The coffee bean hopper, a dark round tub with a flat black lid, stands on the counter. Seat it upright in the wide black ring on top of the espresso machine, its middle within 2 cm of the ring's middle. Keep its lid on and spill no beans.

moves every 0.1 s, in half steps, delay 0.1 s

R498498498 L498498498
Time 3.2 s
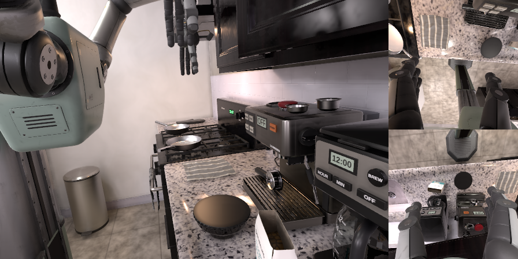C513 R498477369500600500481500598126t500425645i523574647m500574647r477574647e457412305 L498492467500600500520500402126t500576645i523426647m500426647r477426647e430415502

L497510496496500499500t500496500i500504500m500504500r500504500
R496500501 L498530490489498496500t500493500i500507500m500507500r500507500
L499556482480496491500t500490500i500510500m500510500r500510500
L498578476474494488500t500489500i500510500m500510500r500510500e512584591
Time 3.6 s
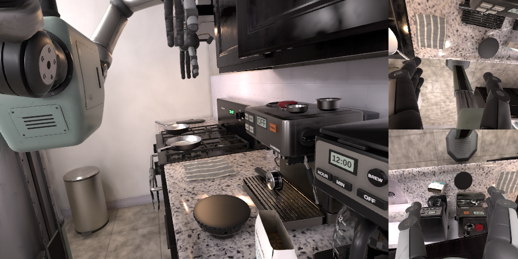C513 R498477368500600500481500598126t500425645i523574647m500574647r477574647e457412305 L498499464503600492522492403118t500569645i523433647m500433647r477433647e430421510

L500590474468492487500t500491500i500511500m500511500r500511500
R498498502 L502592471468490487500t500492500i500511500m500511500r500511500
L499592466468490487500t500494500i500511500m500511500r500511500
L498590462467492485500t500494500i500511500m500511500r500511500
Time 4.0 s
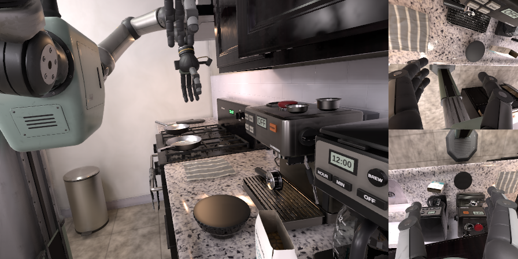C513 R498477369500600500481500598126t500425645i523574647m500574647r477574647e457412305 L499519457513594470526467409095t500559646i523447647m500447647r477447647e431441528

L496592460467490485500t500493500i500511500m500511500r500511500e488586550
L496590462469490485500t500492499i500511500m500511500r500511500e489592544
L494592460469488485500t500491499i500510500m500510500r500510500e488600542
L492590463469488485500t500491500i500505500m500505500r500505500
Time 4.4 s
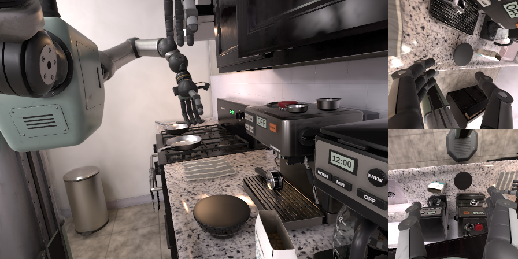C513 R498477369500600500481500598126t500425645i523574647m500574647r477574647e457413305 L498539448527582450528444422074t500551645i523459647m500459647r477459647e429462538

L488588461469486485500t500490500i500504500m500504500r500504500
L485588456471486484500t500490500
L480586452471484484500t500499500
L479582453473482484500t500490499i500508499m500508499r500508499e505576505
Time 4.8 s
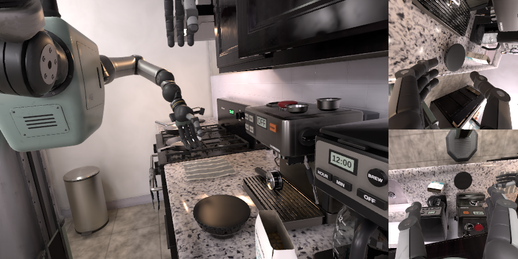C513 R498477369500600500481500598126t500425645i523574647m500574647r477574647e457412305 L496557438541566437529425440062t500542645i523463647m500463647r477463647e427480541

L477578453473482484500t500498500i500501500m500501500r500501500e516578496
L472578452473480484500
L468576452475478484500t500499500i500497500m500497500r500497500
L466574449477478481500
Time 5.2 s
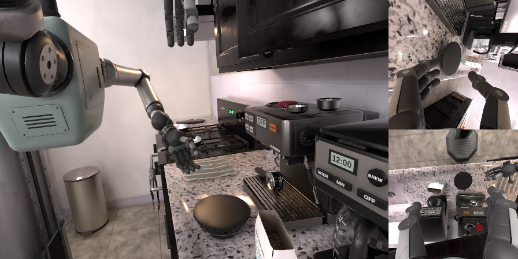C513 R498477369500600500481500598126t500425645i523574647m500574647r477574647e457412305 L491573428557548434528412460057t500539645i523465647m500465647r477465647e431500539

L464570449477478481500
L462568449477476483500
L467556455482478487500
L472540464486484488500e482600446
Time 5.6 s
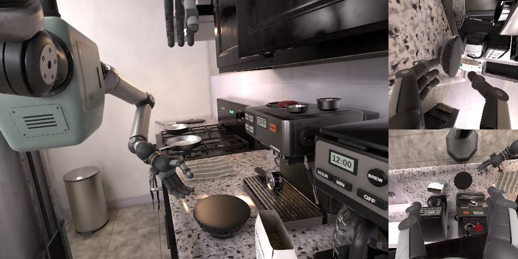C513 R498477369500600500481500598126t500425645i523574647m500574647r477574647e457412305 L485587419573531439523405479057t500538645i523464647m500464647r477464647e434529527

L482522476491490491500e477562467
L490510489
hold
hold
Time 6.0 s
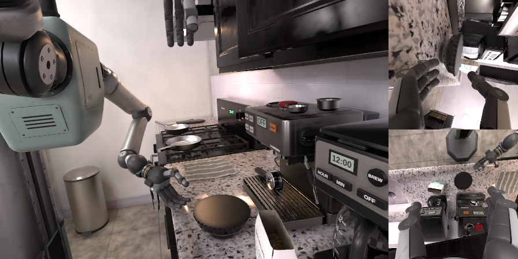C513 R498477369500600500481500598126t500425645i523574647m500574647r477574647e457412305 L483590416576526441521403484057t500538645i523464647m500464647r477464647e431536523

L498500498
hold
hold
L495498497
L495498497
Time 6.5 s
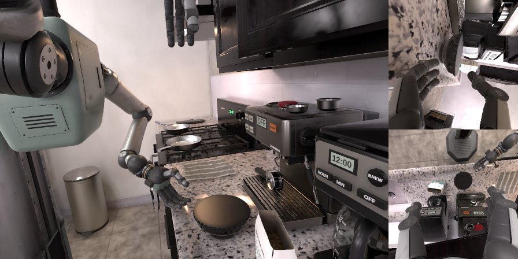C513 R498477369500600500481500598126t500425645i523574647m500574647r477574647e457412305 L483590416576526441520403484057t500538645i523464647m500464647r477464647e431537523

hold
hold
L507508491
L519516481
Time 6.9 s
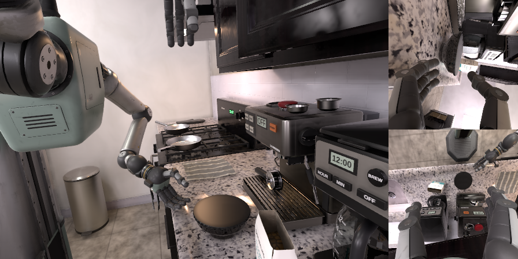C513 R498477369500600500481500598126t500425645i523574647m500574647r477574647e457412305 L483591415576526441520403484057t500538645i523464647m500464647r477464647e431537522

L532522473
L541524465
L543518463500498500500
L539512466
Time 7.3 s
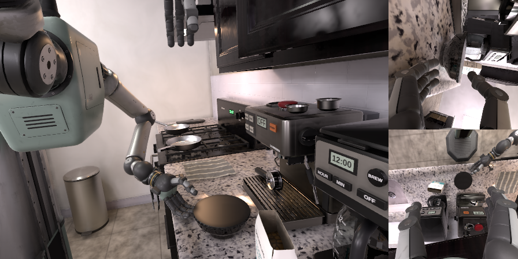C513 R498477369500600500481500598126t500425645i523574647m500574647r477574647e457412305 L492596408577526441520403484057t500538645i523464647m500464647r477464647e437542515

L530504473
L525502480
L518500485
L511500490r500499500
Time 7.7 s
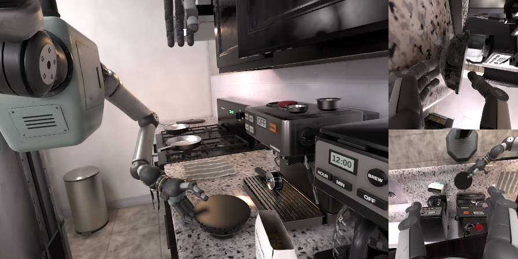C513 R498477369500600500481500598126t500425645i523574647m500574647r477574647e457412305 L498597403577526441521403484057t500538645i523464646m500464646r477464646e441544511

L505500495m500499500
Le510496496
hold
hold
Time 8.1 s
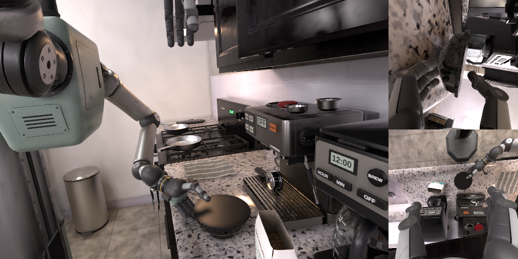C513 R498477369500600500481500598126t500425645i523574647m500574647r477574647e457412305 L499597403577526441521403484057t500538645i523464646m500464646r477464646e442544511

L500502500t500498500i500501500m500501500r500501500
L502504500t500495500i500505500m500505500r500505500
Lt500491500i500508500m500508500r500508500
L502500500t500489500i500510500m500510500r500510500
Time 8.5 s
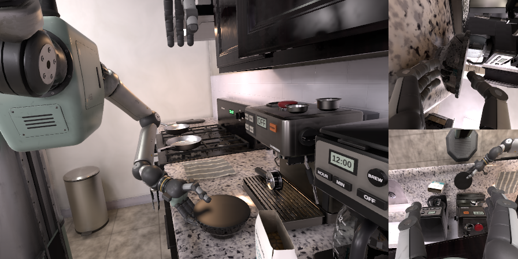C513 R498477369500600500481500598126t500425645i523574647m500574647r477574647e457412305 L499597403577526441521404484049t500535645i523468646m500468646r477469646e442543510

Lt500488500i500511500m500511500r500511500
Lt500498499i500501500m500501500r500500499
Lt500496498i500499499m500502499r500499499
Lt500491497i500503499m500506498r500503499
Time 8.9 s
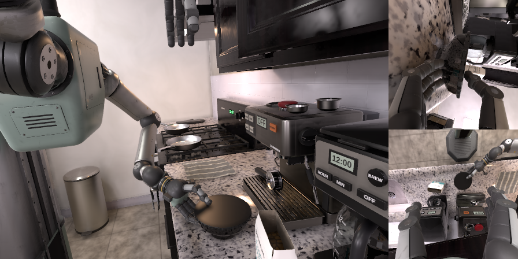C513 R498477369500600500481500598126t500425645i523574647m500574647r477574647e457412305 L499597403577526441521403484042t500530645i523473647m500470647r477473646e442543510

Lt500491498i500505499m500508498r500505500
Li500506500m500509499
Lt500492498i500506499r500505499
Lt500491498m500509498
L498494498t500490498r500505499
L498486498t500489498i500506499m500509498r500505499
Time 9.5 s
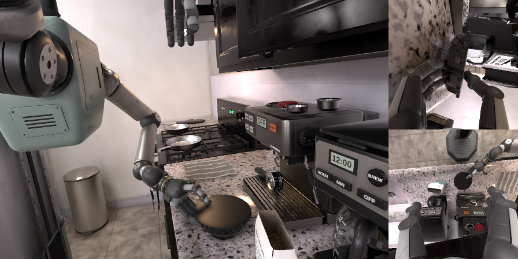C513 R498477369500600500481500598126t500425645i523574647m500574647r477574647e457412305 L499597403577526441521403484039t500529645i523474647m500472647r477475646e442543510

L498476500t500488497m500509498
L498470500t500487497i500507499m500510498r500506499
L498466500t500486496i500507498
L498466500i500508498m500511498r500507499
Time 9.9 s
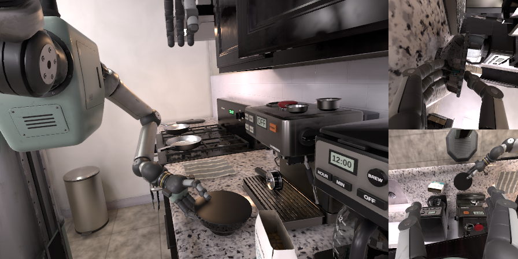C513 R498477369500600500481500598126t500425645i523574647m500574647r477574647e457412305 L499592403577526441521404484038t500528645i523475647m500472647r477475646e443541512

L498476500t500485495m500511497r500508498
L498490500t500484495m500512497
Lt500483495i500509498
Li500509497m500513497r500509497
Lt500482494i500510497
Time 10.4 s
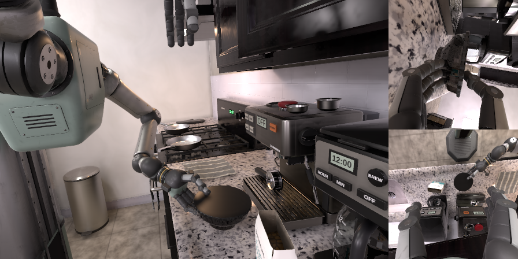C513 R498477369500600500481500598126t500425645i523574647m500574647r477574647e457412305 L499589403577526441521404484038t500528645i523475647m500472647r477475646e443540513

Lt500481494r500510497
Lt500480493i500510497m500514496
Li500511497r500510497
Lt500479493m500515496r500511497
Lt500478492i500512497
Lt500477492m500515496r500512497
Lt500477491i500513496
Lt500476491m500516496r500513496
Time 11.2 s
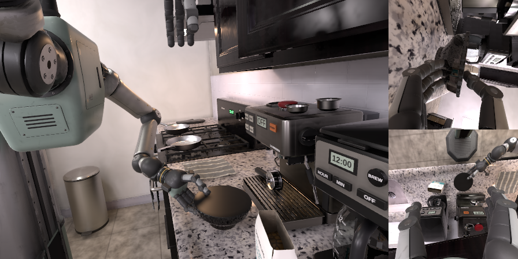C513 R498477369500600500481500598126t500425645i523574647m500574647r477574647e457412305 L499589403577526441521404484037t500527645i523475647m500472647r477476646e443540513

Lt500475491i500514496m500517496
Lt500475490m500517495r500514496
Lt500474490i500515496m500518495
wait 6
Li500515495r500515495
hold
hold
hold
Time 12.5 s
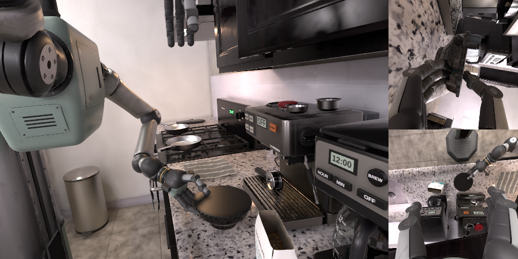C513 R498477369500600500481500598126t500425645i523574647m500574647r477574647e457412305 L499589403577526441521404484036t500526645i523475646m500473647r477476646e443540513

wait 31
Lt500475490
hold
hold
hold
hold
hold
hold
hold
hold
hold
hold
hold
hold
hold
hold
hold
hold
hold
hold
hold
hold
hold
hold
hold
Lr500515495
hold
hold
hold
hold
Lt500475491
hold
hold
hold
Li500514496
hold
hold
hold
hold
hold
hold
hold
hold
hold
hold
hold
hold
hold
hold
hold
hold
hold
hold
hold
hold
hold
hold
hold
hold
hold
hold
Lm500518494
hold
hold
Lr500515495
hold
Lm500517495
hold
hold
hold
hold
hold
hold
hold
hold
hold
hold
hold
L500474498500498498500
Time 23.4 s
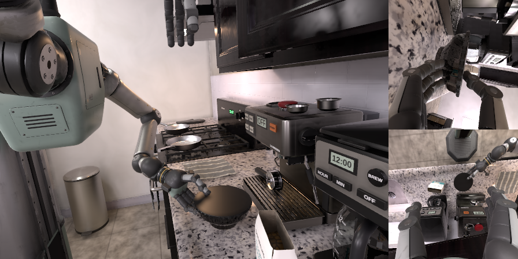C513 R498477369500600500481500598126t500425645i523574647m500574647r477574647e457412305 L499589403577526441521404484036t500527645i523476646m500473646r477477646e443540513

L501448496500496498500
L503422491500494498500e513488504
L504404489498492498500e518486501
L506394489498492498500e520490497
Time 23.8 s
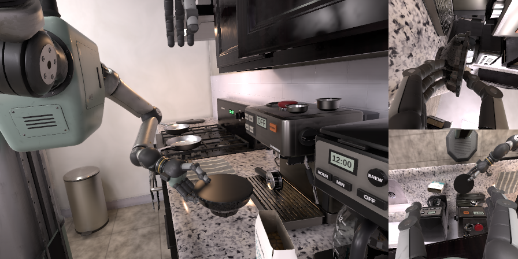C513 R498477369500600500481500598126t500425645i523574647m500574647r477574647e457412305 L500573401579526445521403485036t500527645i523476646m500473646r477477646e445538514

L511392492500490498500e521494491
L513390494500490498500e524496484
L516392496497490496500e525498480
L518394497497490494500e533500475
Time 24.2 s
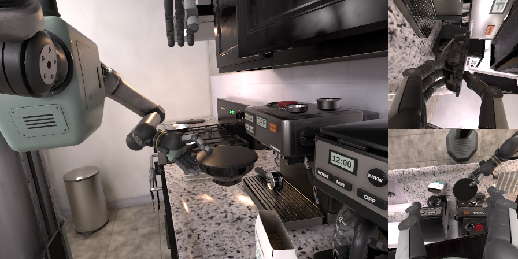C513 R498477369500600500481500598126t500425645i523574647m500574647r477574647e457412305 L504550400583525450521403487036t500527645i523476646m500473646r477477646e450537511

L520400499497490494500
L518422501497492494500
L514450502497494496500
L514462502497496496500e522488488
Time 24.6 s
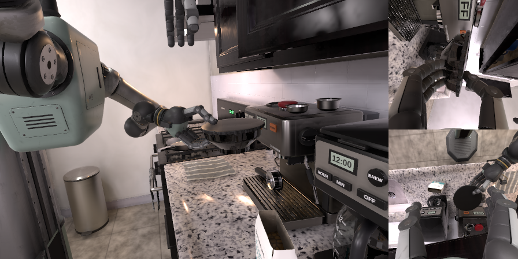C513 R498477368500600500481500598126t500425645i523574647m500574647r477574647e457412305 L509534400586523455520403489036t500527645i523476646m500473646r477477646e456538505

L512464502497496496500e537472488
L512462502497496496500e571430477
L521454507499492494500e595394473
L543438516499488494500e572402479
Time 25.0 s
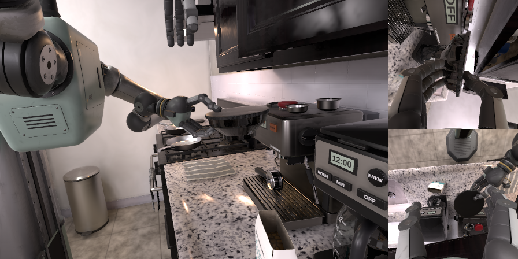C513 R498477369500600500481500598126t500425645i523574647m500574647r477574647e457412305 L513525402588520458517402491036t500527645i523476646m500473646r477477646e470524501

L555430530497482494500e534438499
L555436552497480492500e501470518
L546454574496478490500e467504548
L536478592497480492500e440514570
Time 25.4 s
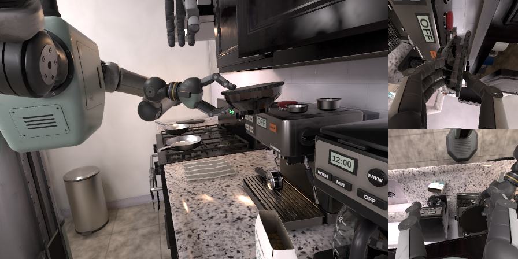C513 R498477368500600500481500598126t500425645i523574647m500574647r477574647e457412305 L526513412594515470514401495036t500527645i523476646m500473646r477477646e471516504

L531490598497480492500e436496581
L529492595499482494500e445474573
L534490586499482496500e453462564
L543492570499482496500e465464546
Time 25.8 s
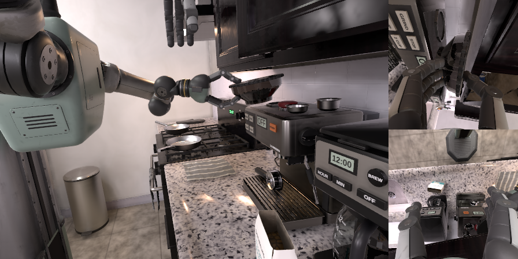C513 R498477369500600500481500598126t500425645i523574647m500574647r477574647e457413305 L532511431598512483511401497036t500527645i523476646m500473646r477477646e461514517

L553496553500484498500
L558498536500486500500
L550500525500490500500
L537498519500494500500
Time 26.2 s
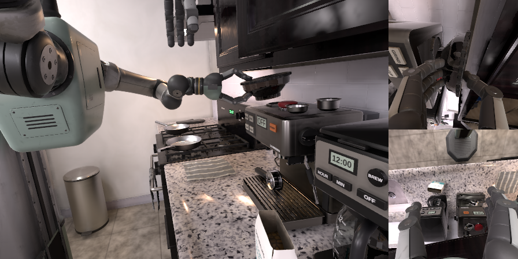C513 R498477369500600500481500598126t500425645i523574647m500574647r477574647e457413305 L546511443599511495511401499036t500527645i523476646m500473646r477477646e456508524

L520498509500496500500
L505498503
hold
hold
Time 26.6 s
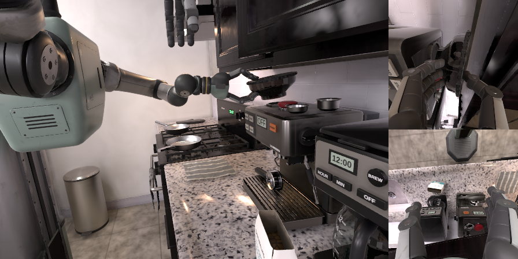C513 R498477369500600500481500598126t500425645i523574647m500574647r477574647e457412305 L549511445599511497511401499036t500527645i523476646m500473646r477477646e455508525

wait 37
Li500514495
hold
hold
Li500514496
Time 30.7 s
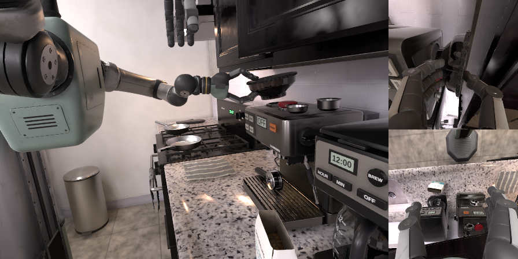C513 R498477369500600500481500598126t500425645i523574647m500574647r477574647e457412305 L549511444599511497511401499036t500527645i523476646m500474646r477477646e455508525

hold
hold
hold
hold
hold
hold
Lr500515495
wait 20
L510500498500500500500t500476491
L522504499500500502500
L524506498498500502500
L522508501499500504500
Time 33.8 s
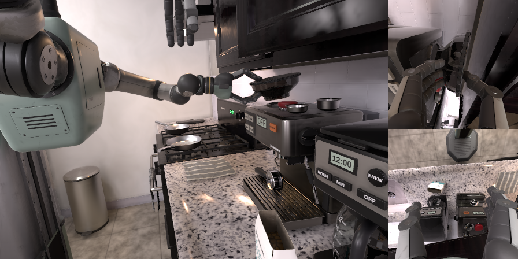C513 R498477369500600500481500598126t500425645i523574647m500574647r477574647e457412305 L553512444599513497513401499036t500527645i523476646m500474646r477477646e455510524

L518508499501502506500
L512508500501500506500
L506510499499500508500
R496498499 L504510499500500512500
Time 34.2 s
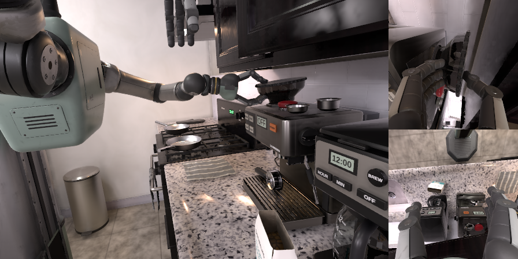C513 R498477369500600500481500598126t500425645i523574647m500574647r477574647e457412305 L557515444598519497519402499036t500527645i523476646m500474646r477477646e455514523

L502508500500500510500e500520490
L500506500501500506500
L498502500501500504500
L498500500
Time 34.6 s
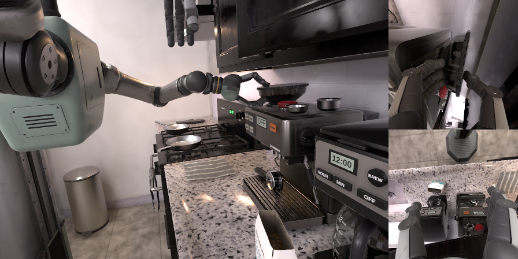C513 R498477369500600500481500598126t500425645i523574647m500574647r477574647e457412305 L558516444597524497524403499036t500527645i523476646m500474646r477477646e455518521

Lt500475491
hold
hold
Lr500514495
hold
hold
hold
hold
hold
hold
hold
hold
hold
hold
Li500513496
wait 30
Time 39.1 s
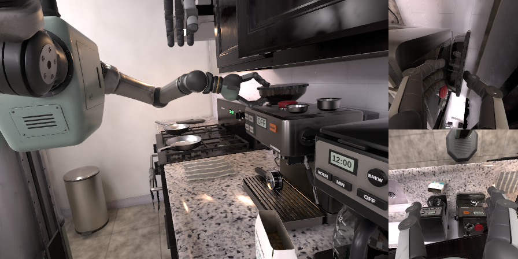C513 R498477369500600500481500598126t500425645i523574647m500574647r477574647e457412305 L558517444597525497525403499035t500527645i523476646m500474646r477478645e455518521

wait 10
Lt500475491i500512496m500515495r500512496
L496500501t500488496i500506498m500507498r500506498
Lt500501500i500500501m500500501r500500501
Li500499500m500499500r500499500
Lm500499500
Lt500499500i500498500m500499500r500498500
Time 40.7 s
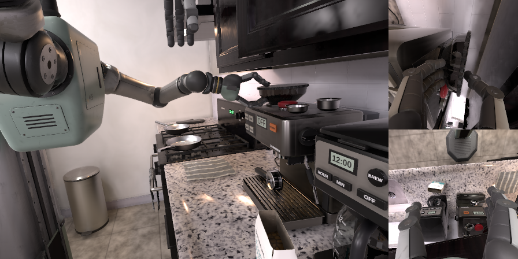C513 R498477369500600500481500598126t500425645i523574647m500574647r477574647e457412305 L558517444597525497525403499040t500530645i523475646m500473646r477476646e455518521

Lt500500499i500498500m500498500r500498500
Lt500504499i500494500m500495500r500494500
Lt500508499i500490500m500491500r500490500
L496498499t500510500i500490500m500492500r500490501
Lt500506500m500493500r500492501
L488500498t500502500i500494500m500493500r500494501
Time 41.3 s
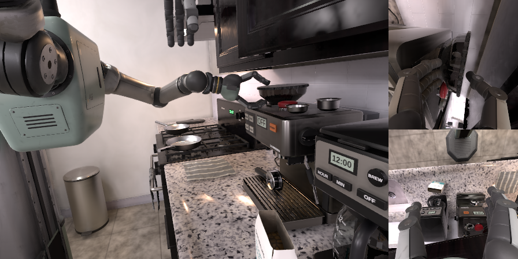C513 R498477369500600500481500598126t500425645i523574647m500574647r477574647e457412305 L557516444597524497524403499053t500538645i523468646m500468646r477468646e455518521

L476502500i500494500m500493500r500495500
L464502502r500495500
L454502501i500494500m500493500r500495500
L442502503m500495500r500497500
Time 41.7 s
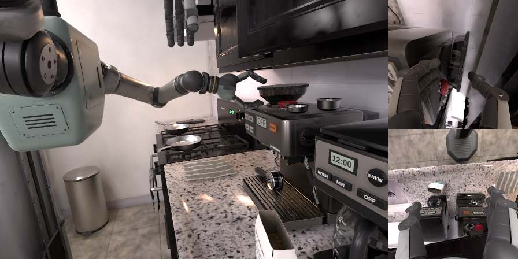C513 R498477368500600500481500598126t500425645i523574647m500574647r477574647e457412305 L552516444597524497524403499057t500539645i523465646m500464646r477464646e452518523

L432502502r500498500
L430496503i500499500m500501500r500501500
L431496500i500502500m500503500
L443498499e490450526
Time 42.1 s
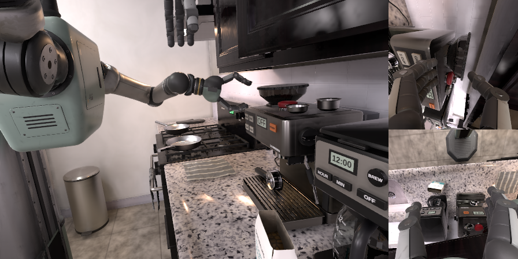C513 R498477369500600500481500598126t500425645i523574647m500574647r477574647e457412305 L538516445597525497525403499060t500539645i523461646m500461646r477462647e445515528

L461500498e499434522
L480500499e500460512
Le499490504
hold
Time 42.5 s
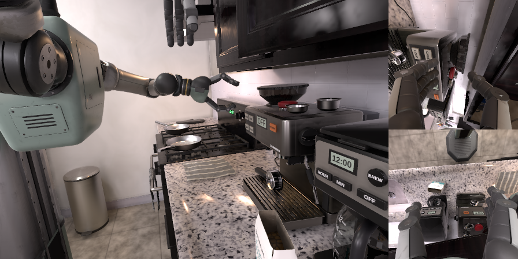C513 R498477369500600500481500598126t500425645i523574647m500574647r477574647e457412305 L531516445597525497525403499058t500539645i523463646m500463646r477463647e446506532

hold
hold
hold
hold
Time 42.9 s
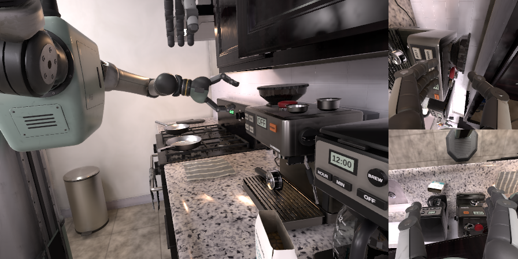C513 R498477369500600500481500598126t500425645i523574647m500574647r477574647e457412305 L531516445597525497525403499058t500539645i523463646m500463646r477463647e445506531

hold
hold
hold
hold
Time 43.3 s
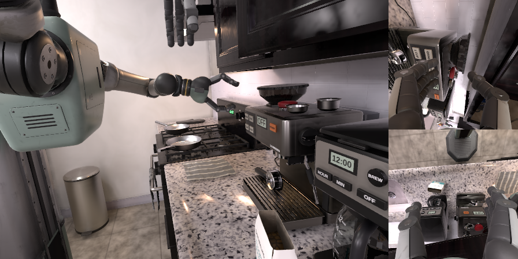C513 R498477369500600500481500598126t500425645i523574647m500574647r477574647e457412305 L531516445597525497525403499058t500539645i523463646m500463646r477463647e445506531

hold
hold
hold
hold
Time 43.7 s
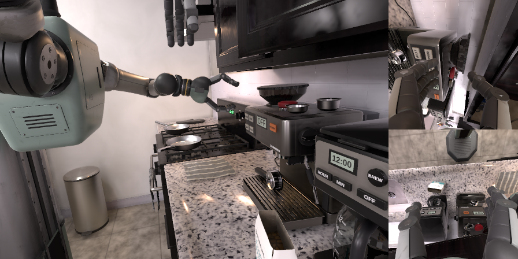C513 R498477369500600500481500598126t500425645i523574647m500574647r477574647e457412305 L531516445597525497525403499058t500539645i523463646m500463646r477463647e445506531

done
